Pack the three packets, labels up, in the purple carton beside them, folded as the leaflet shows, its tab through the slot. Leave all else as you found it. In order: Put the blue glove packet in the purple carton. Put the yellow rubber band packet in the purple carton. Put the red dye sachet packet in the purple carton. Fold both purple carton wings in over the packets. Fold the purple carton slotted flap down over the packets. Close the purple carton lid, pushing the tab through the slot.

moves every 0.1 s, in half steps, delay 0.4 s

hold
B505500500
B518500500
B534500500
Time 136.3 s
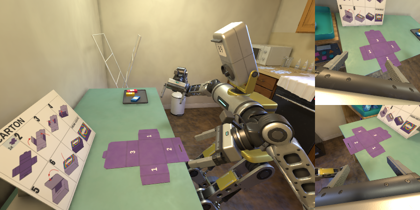C526 R521592459468560426405479524110e562609546 L531583343426561529534497594110e613604306

B543500500
B541500500
B528500500
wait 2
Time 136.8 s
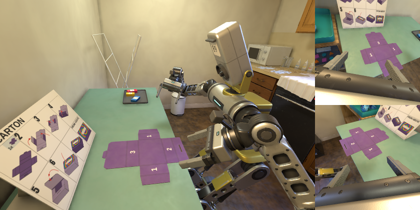C526 R512592458468560427405479524110e555609546 L521583342426561529534497594110e606604305

hold
hold
hold
hold
R489504518502510496500
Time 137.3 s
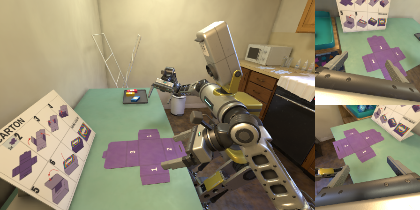C526 R503592457468560426405479524110e543609545 L512583341426561529534497594110e594604304

R476510537501522492500
R470514550501530489500
R467516556502534487500
R465516557502536487500
R466516559502536487500
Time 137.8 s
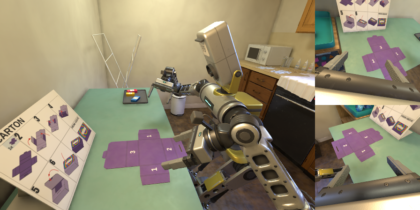C526 R501593460466561428406481529110e544608545 L512583341426561529534497594110e594604304

R466516559502534487500
R466516559502534487500
R466516559502534487500
R466516559502536487500
R466516559502536487500e508492506
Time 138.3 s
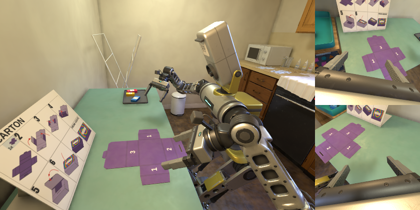C526 R492597475453566442418491556110e553605551 L512583342426561529534497594110e594604304

R469518559502534487500
R469516559502534487500
R469516559502536487500
R468516560502536487500
R469516559502534487500
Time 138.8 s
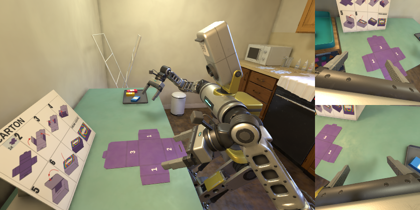C526 R483601490445573459439498579110e557602553 L512583341426561529534497594110e594604304

R469516559502534487500
R471516558502534487497
R471516558502536487500
R472516559502536487500
R472516559502534487500
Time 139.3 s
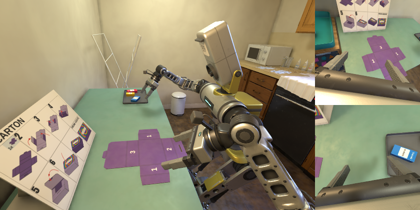C526 R475605506445580478467503594110e557598554 L512583342426561529534497594110e594604304

R472516559502534487500
R471514558502534487500
R472514556504534489500
R475514551504530489500
R480512541502526490500
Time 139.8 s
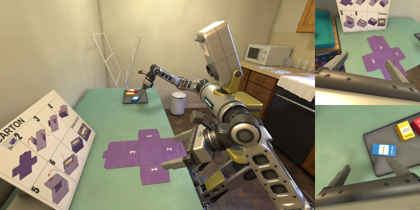C526 R467610522451587497499503600107e551598553 L512583342426561529534497594110e594604304

R488506526502516496500
R495502510
R500500503500502500500
hold
hold
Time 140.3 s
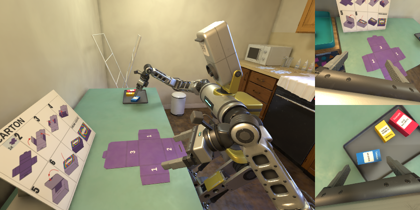C526 R461613535461592510526500597107e543599548 L512583341426561529534497594110e594604304

R488514505500500500497
R478530509
R474546510500502500496
R477552507
R486548505
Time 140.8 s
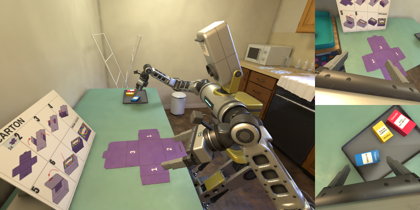C526 R461614536461591511528500596107e542599548 L512583341426561529534497594110e594604304

R494538502
R500520500
hold
R500500500
R500500500500500500484
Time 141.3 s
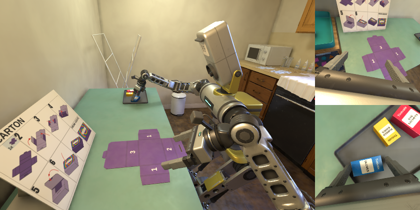C526 R455625538461592511528500596101e541602546 L512583342426561529534497594110e594604304

hold
hold
hold
hold
R500500500500500500496
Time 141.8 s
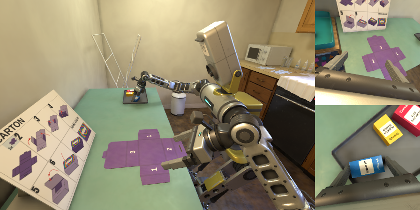C526 R456627538461592511529500596089e542603547 L512583341426561529534497594110e594604304

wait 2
R500476500
R500454494
R508448464500496500500
R516460430500494500500e478506484
R519478406500492500500
R521492396500492500500e477506483
R523500392500492500500e477496486
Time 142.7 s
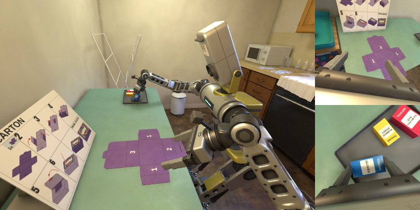C526 R456622537461591511529500596088e541602546 L512583342426561529534497594110e594604304

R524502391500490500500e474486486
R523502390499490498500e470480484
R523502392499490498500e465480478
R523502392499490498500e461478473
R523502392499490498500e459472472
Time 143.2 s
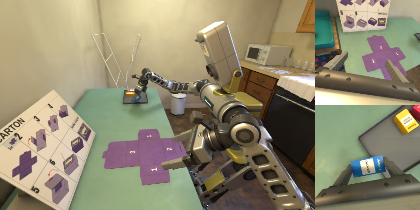C526 R461617514460591509522500598088e535603542 L512583342426561529534497594110e594604304

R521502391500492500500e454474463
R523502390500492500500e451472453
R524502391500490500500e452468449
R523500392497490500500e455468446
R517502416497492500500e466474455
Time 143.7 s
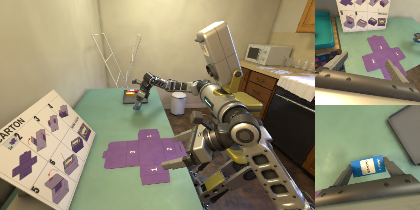C526 R467617485460591506513500599088e525597536 L512583342426561529534497594110e594604304

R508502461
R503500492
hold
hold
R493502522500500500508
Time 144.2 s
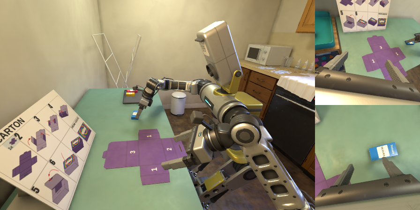C526 R472618457459591502506500600084e513589523 L512583341426561529534497594110e594604304

R484504546501498502520
R474506571500498503500
R471510579500498503500
R479524558
R490538528501498502500
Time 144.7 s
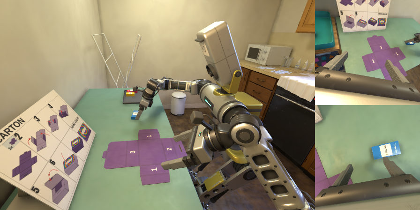C526 R472618458459591502505500600092e514589523 L512583341426561529534497594110e594604304

R497544508
R498540501500500500503
R500526500
hold
hold
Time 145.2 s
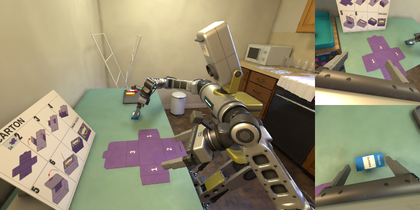C526 R467623473458591502504500600104e522591534 L512583342426561529534497594110e594604304

R502500499500500500478
hold
hold
hold
hold
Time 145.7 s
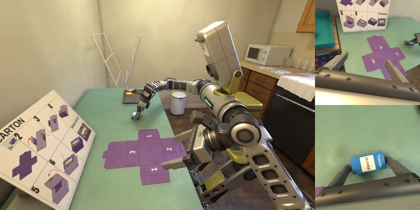C526 R467629473458591501504500600107e523593535 L512583341426561529534497594110e594604304

R500500500500500500496
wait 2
R500478500
R500456494
R508448469500498500500
R515456441500496500500
R522474416500494500500
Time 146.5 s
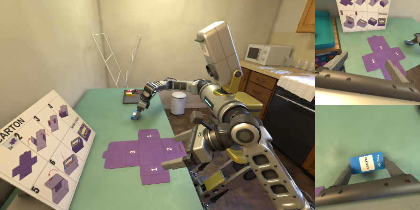C526 R467629473458591502504500600088e523593535 L512583342426561529534497594110e594604304

R525490404500494500500
R525500398500494500500
R525502398500494500500e460492421
R528502398500494500500e465472427
R526500400498494501500e470470420
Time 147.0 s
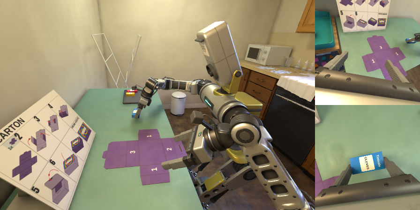C526 R470618459458591500500500600088e516589527 L512583342426561529534497594110e594604304

R525500398498494501500
R527500397500492500500
R528500398500492500500e486474408
R528500398500494500500e491466414
R526500400497494500500e500480409
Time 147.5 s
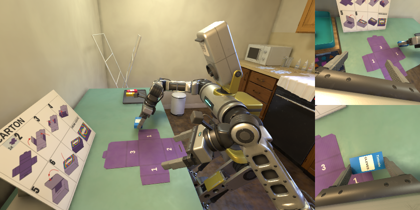C526 R477619432458591498495500600088e506585506 L512583342426561529534497594110e594604304

R526502400497492500500
R526500400498492501500
R525500404500494500500
R519500422500496500500
R513500446498496501500
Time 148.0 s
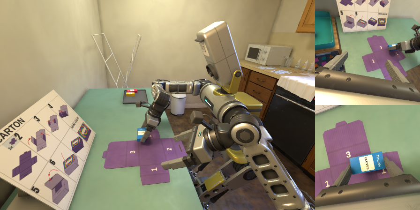C526 R484619405458591495489500599088e503580481 L512583341426561529534497594110e594604304

R509500471
R504500489
hold
hold
hold
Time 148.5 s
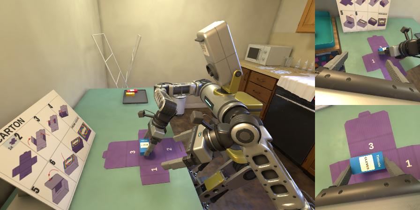C526 R489619385458591493485500599088e507579460 L512583341426561529534497594110e594604304

R500516500
R502532499
R502540499
R502538499500500500510
R501524502500500500507
hold
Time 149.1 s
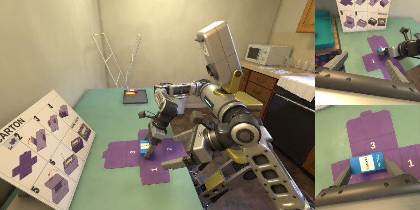C526 R490620384458590493485500599088e507580459 L512583342426561529534497594110e594604304

R500500500
hold
hold
hold
R500476500
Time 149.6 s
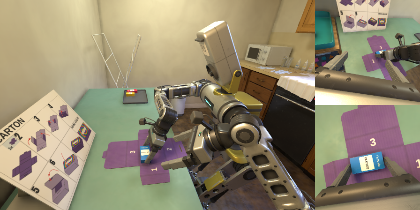C526 R490627384458590493485500599095e507583460 L512583341426561529534497594110e594604304

R500452506
R492442531
R485448561502500499496
R477466589
R475488602500500500495
R473498609
R472500610
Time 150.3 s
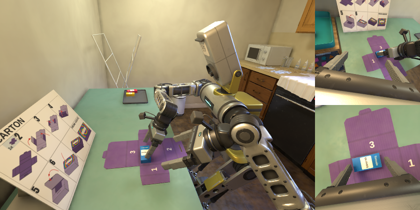C526 R490620386458590493484500599095e506579462 L512583341426561529534497594110e594604304

R473500612
R474500610500502500495
R473500609
R473500609501500502497
R473500609
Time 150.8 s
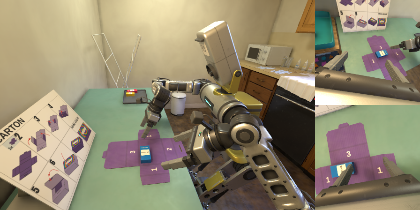C526 R483615413458590493484500599088e503579488 L512583341426561529535497594110e594604304

R473498609
R473498609
R473498609502502499495
R473500609
R473500609
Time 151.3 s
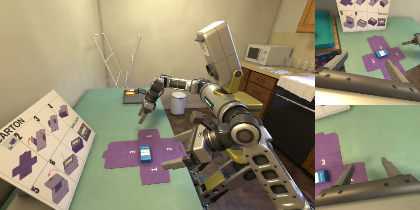C526 R476615442457590493484500599080e509581516 L512583341426561529535496594110e594604304

R473498612
R474498610498500501495
R473498609
R473498609
R473498609501502502500
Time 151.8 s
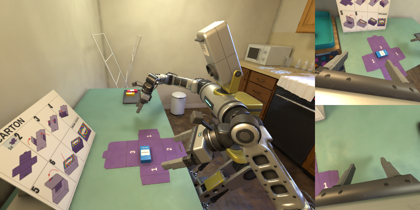C526 R469614471457590494485500599075e524582537 L512583341426561529535497594110e594604304

R473500609501502502495
R473500609
R473498609500500500497
R474498610
R473498609
